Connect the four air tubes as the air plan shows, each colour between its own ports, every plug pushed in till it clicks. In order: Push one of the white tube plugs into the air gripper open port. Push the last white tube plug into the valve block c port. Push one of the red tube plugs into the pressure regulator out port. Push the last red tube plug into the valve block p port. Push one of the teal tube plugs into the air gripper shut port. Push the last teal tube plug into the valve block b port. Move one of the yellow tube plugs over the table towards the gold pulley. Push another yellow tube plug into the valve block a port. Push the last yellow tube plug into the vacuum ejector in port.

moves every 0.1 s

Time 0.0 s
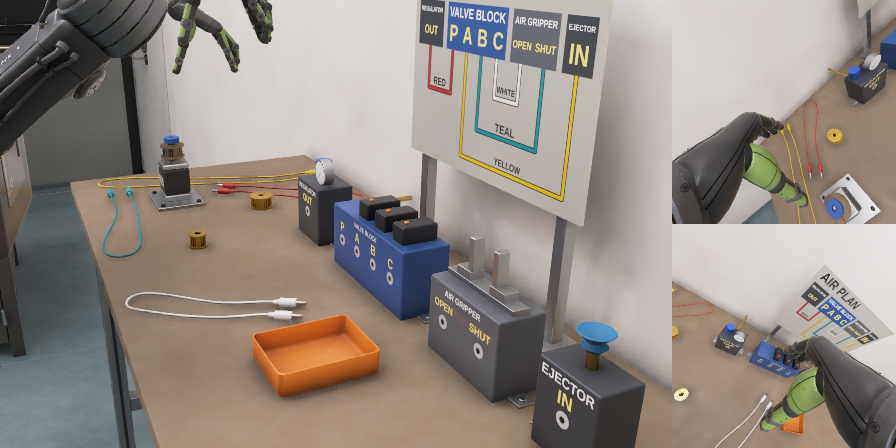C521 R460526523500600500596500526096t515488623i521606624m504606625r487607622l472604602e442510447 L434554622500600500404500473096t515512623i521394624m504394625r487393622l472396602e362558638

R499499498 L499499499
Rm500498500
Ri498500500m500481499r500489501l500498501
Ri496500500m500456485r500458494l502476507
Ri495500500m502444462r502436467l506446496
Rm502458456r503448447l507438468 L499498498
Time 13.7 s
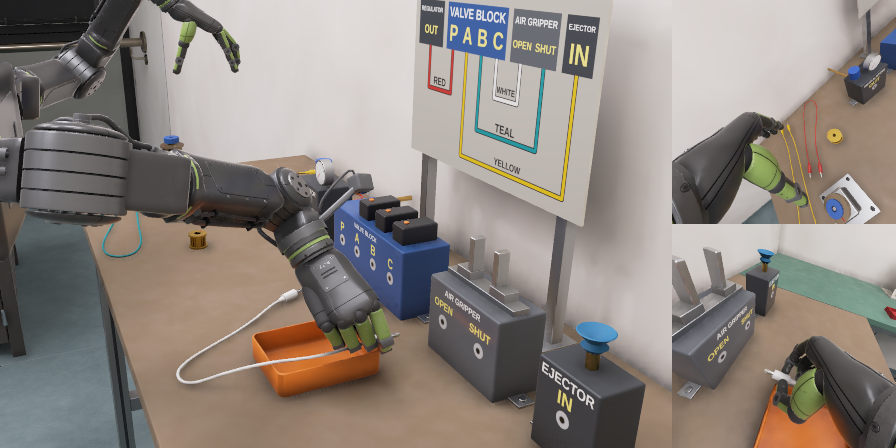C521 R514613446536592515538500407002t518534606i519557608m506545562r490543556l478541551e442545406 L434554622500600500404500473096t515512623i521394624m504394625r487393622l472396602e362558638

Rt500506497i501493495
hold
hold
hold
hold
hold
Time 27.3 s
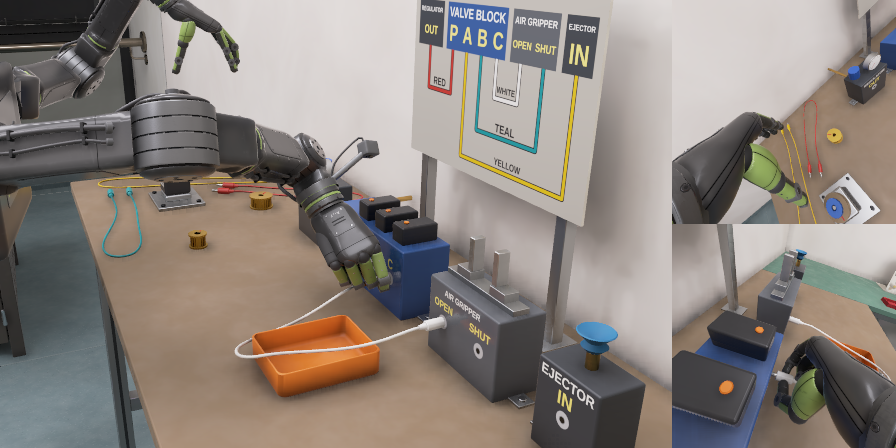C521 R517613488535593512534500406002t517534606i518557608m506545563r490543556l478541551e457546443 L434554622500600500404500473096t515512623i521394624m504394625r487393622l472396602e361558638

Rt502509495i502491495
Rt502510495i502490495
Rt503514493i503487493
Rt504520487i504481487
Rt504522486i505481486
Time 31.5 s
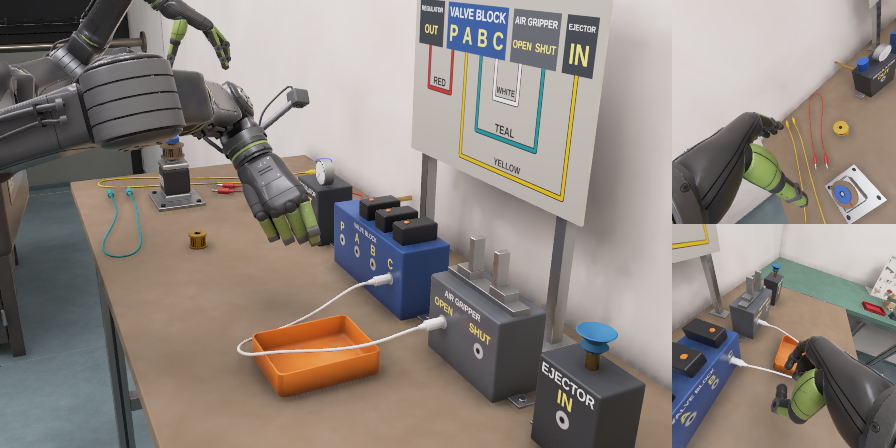C521 R491593489535592515538501407012t517528606i517567607m506543574r490540566l478539559e448533433 L426553631500600500405500469096t515512623i521394624m504394625r487393622l472396602e355558643

R497497505 B492543532
B490550537
B489554540
B489557542
B488558542
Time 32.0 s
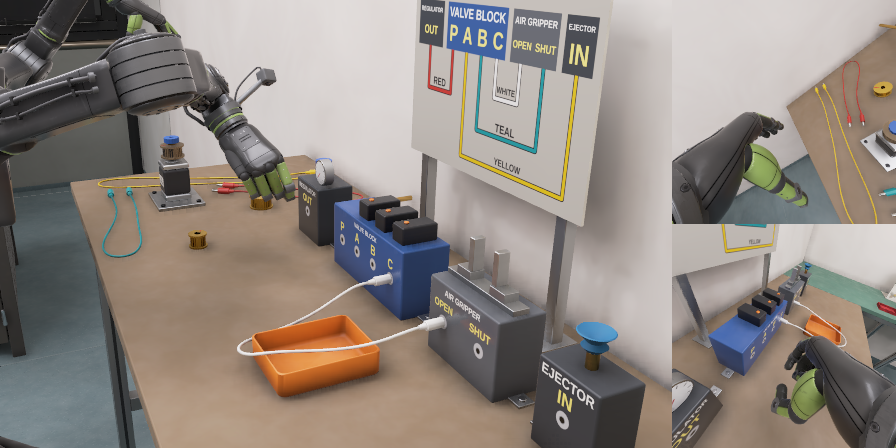C521 R477593536533593519551500414012t517528606i517567607m506543574r490540566l478539559e444532472 L392554667500600500410500456096t515512623i521394624m504394625r487393622l472396602e322558666

B489555541
B490552539
B491546534
B492539529
B494530522
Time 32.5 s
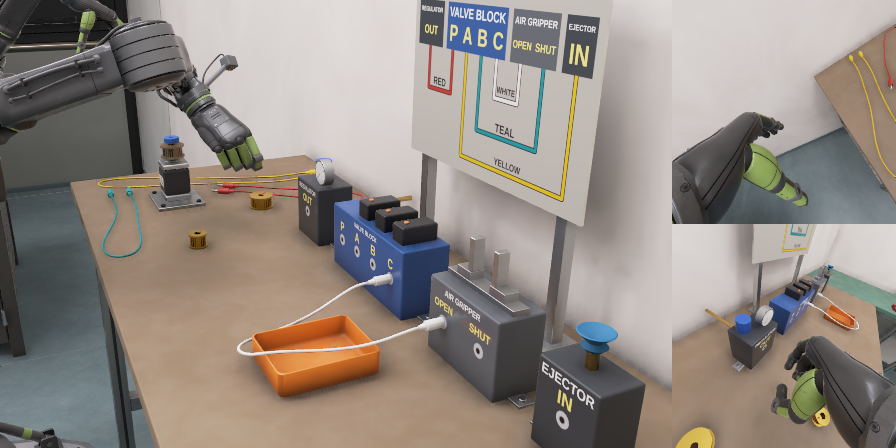C521 R459593575530593523562500421012t517528606i517567607m506543574r490540566l478539559e435533508 L358554694500600500417500444096t515512623i521394624m504394625r487393622l472396602e287558684

B496520515
B498510507
hold
hold
hold
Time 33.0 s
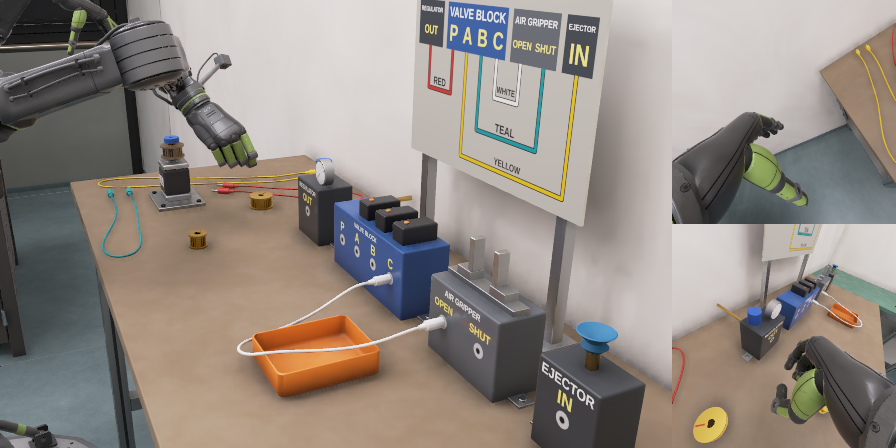C521 R457593579529593524563500422012t517528606i517567607m506543574r490540566l478539559e432533515 L354554696500600500418500443096t515512623i521394624m504394625r487393622l472396602e280558687

hold
hold
hold
hold
hold
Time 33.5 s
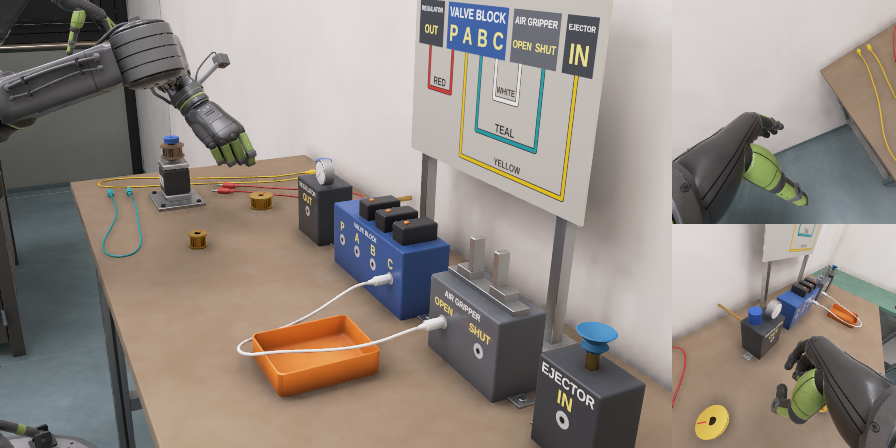C521 R457593580529593524563500422012t517528606i517567607m506543574r490540566l478539559e432533515 L353554697500600500418500443096t515512623i521394624m504394625r487393622l472396602e279558687

R500500499503503500500t500498500i500501500
R499501501506506500500t500495500i500504500
R498502503510509501500
R497503505513513501500t499494500i499506500
R496504506516516501500t499495500i499506500
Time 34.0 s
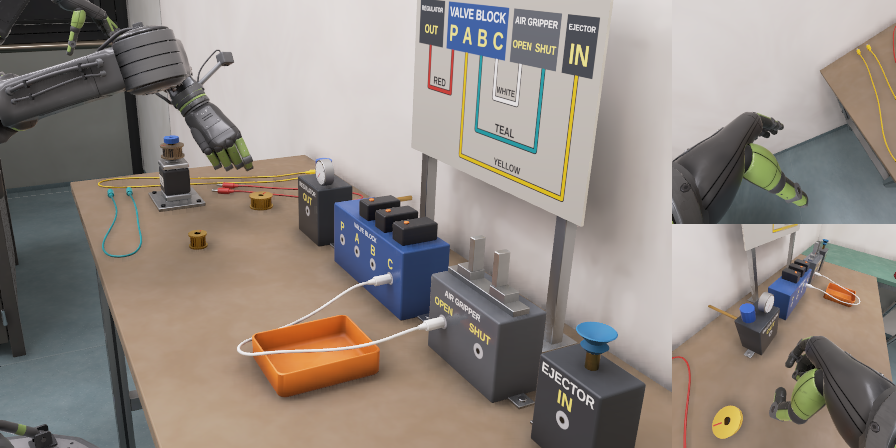C521 R456594583533588534549514414021t516521606i517572607m506543574r490540566l478539559e433535516 L353554697500600500418500443096t515512623i521394624m504394625r487393622l472396602e280558687

R496504507519518501500i499506500
R496505508520519501500t499494502i499506501
R496505508519519501500t499494503i499505503
R496505508519519501500t499492508i499507508
R496504509520519501500t499496505i499504505
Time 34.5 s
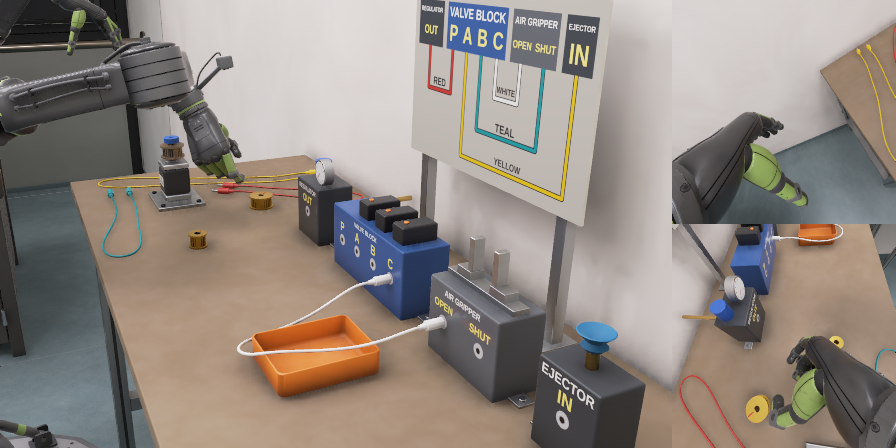C521 R455597588547573549516547413036t515512612i515582613m506543574r490540566l478539559e434540516 L353554697500600500418500443096t515512623i521394624m504394625r487393622l472396602e280558687

R496504509519519501500t500494509i500506510
R496504509518520502500i500504506
R496503509517521504500t500494508i500504507e501505504
R496502509517521505500i500502503
R496500510516521505500
